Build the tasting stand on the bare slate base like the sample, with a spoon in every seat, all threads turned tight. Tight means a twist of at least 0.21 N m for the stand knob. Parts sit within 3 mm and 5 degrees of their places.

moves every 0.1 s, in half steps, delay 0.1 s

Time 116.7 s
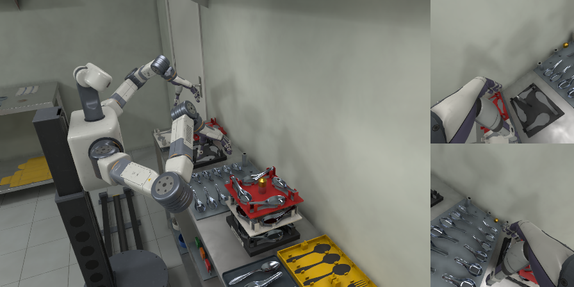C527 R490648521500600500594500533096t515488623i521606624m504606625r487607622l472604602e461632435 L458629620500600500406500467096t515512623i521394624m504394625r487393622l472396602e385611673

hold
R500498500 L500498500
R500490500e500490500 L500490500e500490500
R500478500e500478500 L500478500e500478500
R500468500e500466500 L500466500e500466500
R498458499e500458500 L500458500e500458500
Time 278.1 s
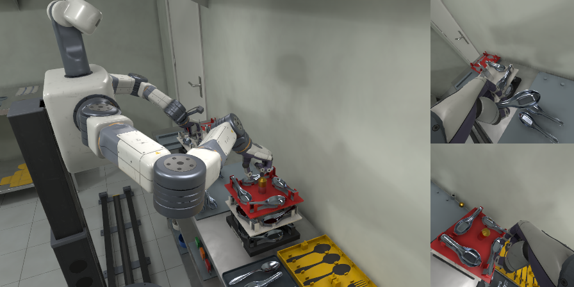C527 R525637461500600500591499542014t515526624i515567626m506544574r490540567l479539559e478580371 L469658581524597493492495400001t515466625i521440626m506460564r491470578l479462554e397600616

L451430620500444500500e437454525
L455438621502450501500e433458523
L458448621502456501500e435464517
L464464613500466500500e439468512
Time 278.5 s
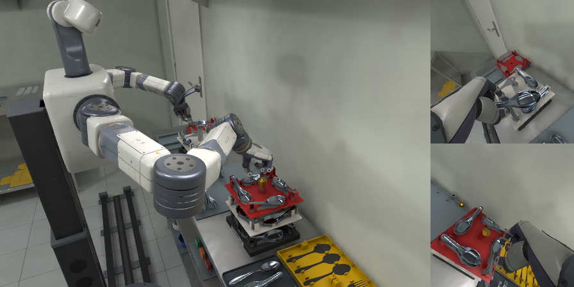C527 R525637461500600500591499542014t515526624i515567626m506544574r490540567l479539559e478580371 L461646601525597501522495403001t515466625i521440626m506460564r491470578l479462554e387593620

L469480602500472500500
L476500587500478500500
L482518571502480501500
L486538559502482501500
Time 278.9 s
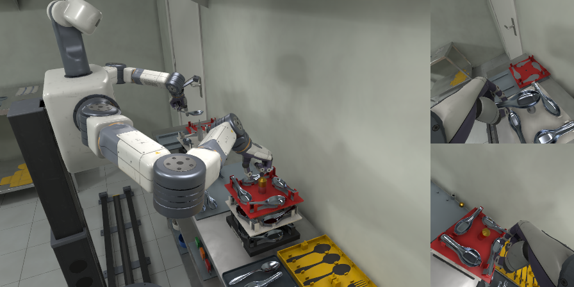C527 R525637461500600500591499542014t515526624i515567626m506544574r490540567l479539559e478580371 L455643621524597505540495408001t515466625i521440626m506460564r491470578l479462554e377589621

L491556546500484500500
L493576537500484500500
L495598531500484500500e516528495
L497608525500486500500e520534493
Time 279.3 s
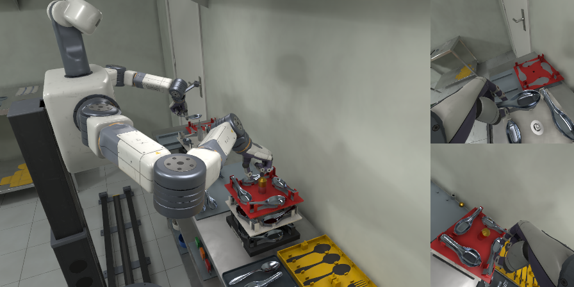C527 R525637461500600500591499542014t515526624i515567626m506544574r490540567l479539559e478580371 L453658630523597508551495414001t515466625i521440626m506460564r491470578l479462554e376593620

L498602519501490498500e520530493
L500582510501494498500e519530492
L499558504
L497534500
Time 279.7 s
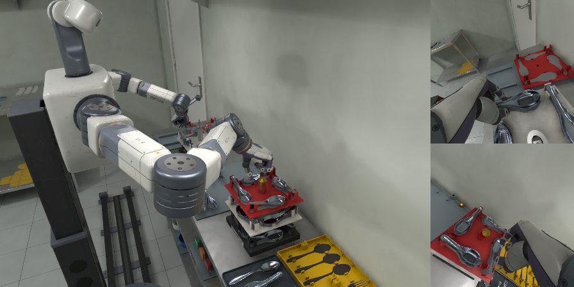C527 R525637461500600500591500542014t515526624i515567626m506544574r490540567l479539559e478580371 L453674633523597510556495417001t515466625i521440626m506460564r491470578l479462554e379597619

L500514500
hold
hold
hold
hold
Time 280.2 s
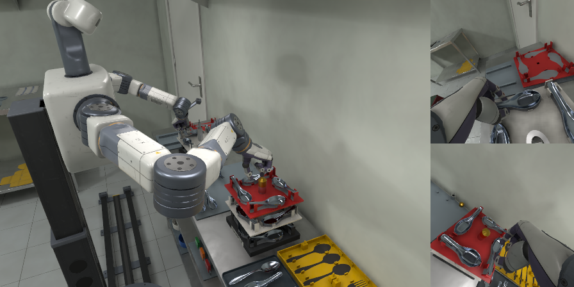C527 R525637461500600500591500542014t515526624i515567626m506544574r490540567l479539559e478580371 L453677633523597510556495417001t515466625i521440626m506460564r491470578l479462554e380599619

hold
hold
L497500500
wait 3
L500506500499502502500
L500512500499504502500
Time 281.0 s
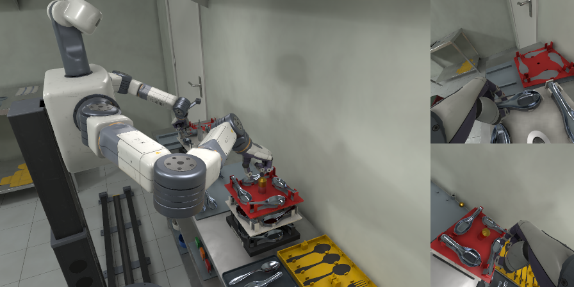C527 R525637461500600500591499542014t515526624i515567626m506544574r490540567l479539559e478580371 L453677633523597510556495417001t515466625i521440626m506460564r491470578l479462554e380599619

L500516500
L500514500
L500510500
hold
